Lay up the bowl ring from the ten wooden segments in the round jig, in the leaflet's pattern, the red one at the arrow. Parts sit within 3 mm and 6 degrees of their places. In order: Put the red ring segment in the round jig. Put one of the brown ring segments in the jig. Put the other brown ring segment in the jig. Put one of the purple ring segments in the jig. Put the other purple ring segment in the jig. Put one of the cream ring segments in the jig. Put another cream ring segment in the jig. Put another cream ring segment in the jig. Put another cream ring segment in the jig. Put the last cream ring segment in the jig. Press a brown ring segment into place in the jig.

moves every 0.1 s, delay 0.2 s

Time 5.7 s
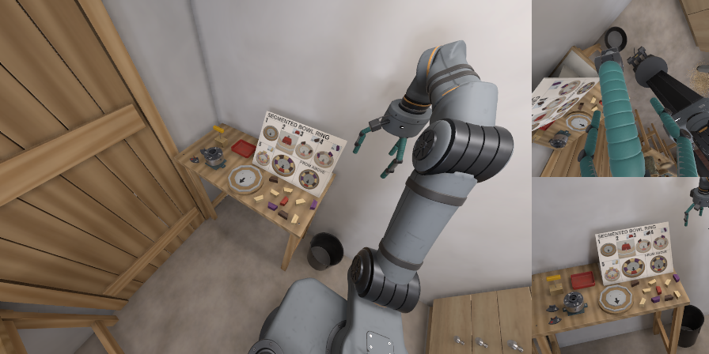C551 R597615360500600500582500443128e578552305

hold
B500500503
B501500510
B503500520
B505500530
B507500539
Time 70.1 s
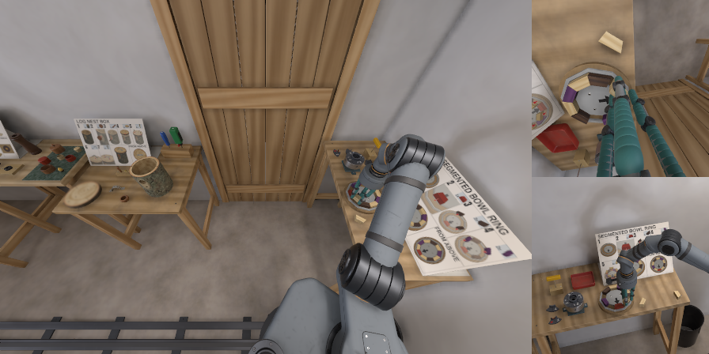C551 R614689369500600500419500442032e591580328

hold
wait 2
R500504500
R501508501
R503511503
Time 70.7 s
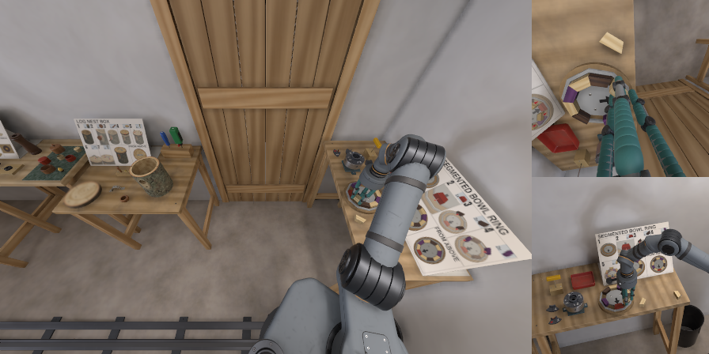C551 R614689369500600500419500442032e591580328

R505511504
R504510503
R502509502
R500507501
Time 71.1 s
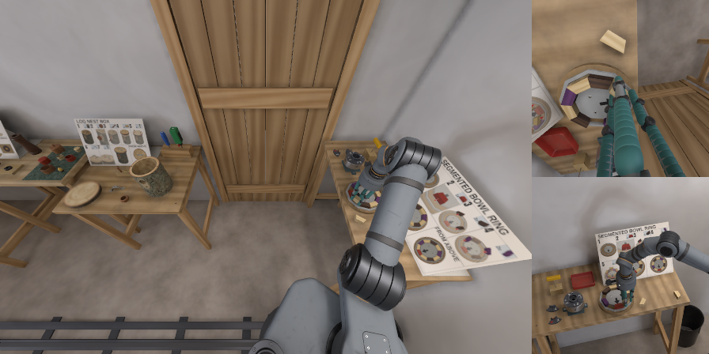C551 R615693370500600500419500442032e593583329

R500505501
R500503500
hold
hold
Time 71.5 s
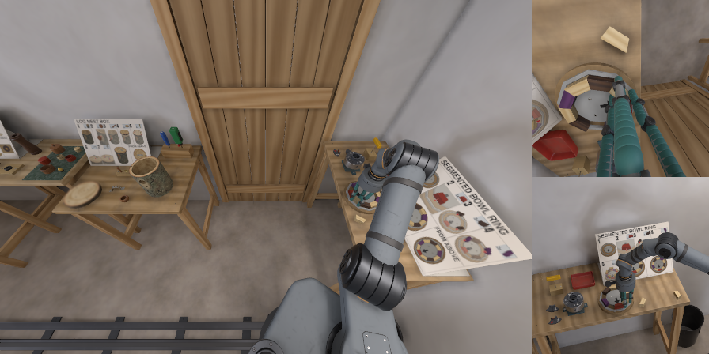C551 R616696370500600500419500442032e594586330

R500500500500500500514
hold
hold
hold
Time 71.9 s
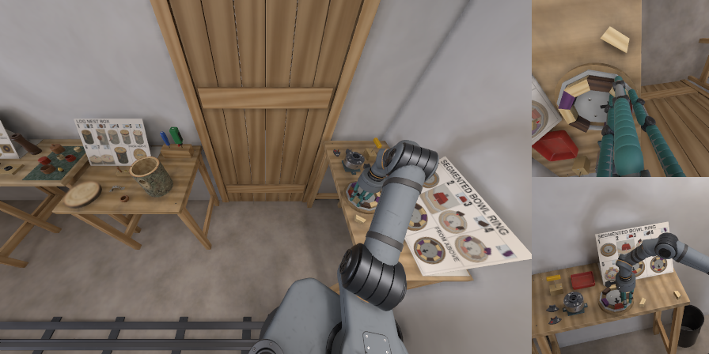C551 R616697370500600500419500442034e594586330

hold
hold
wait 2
R500492500
R500484498
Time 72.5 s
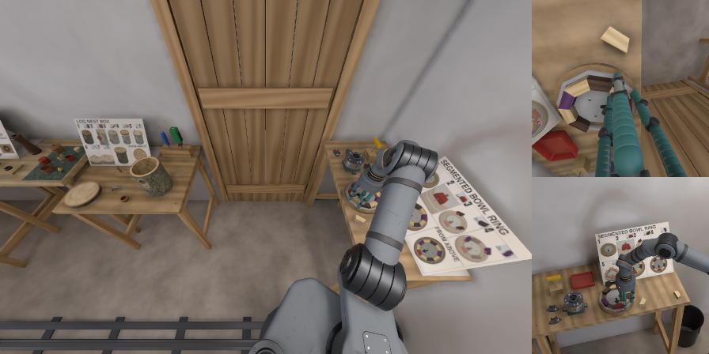C551 R616697370500600500419500442047e594586330

R500480489
R500481478
R500488462
R499496448499500499500
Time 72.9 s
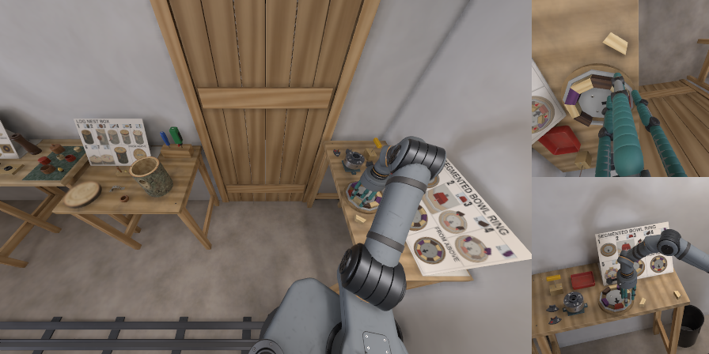C551 R616690367500600501419500442046e593581328

R499500439
R498500436499499499500
R499500434499499499500
R499500433
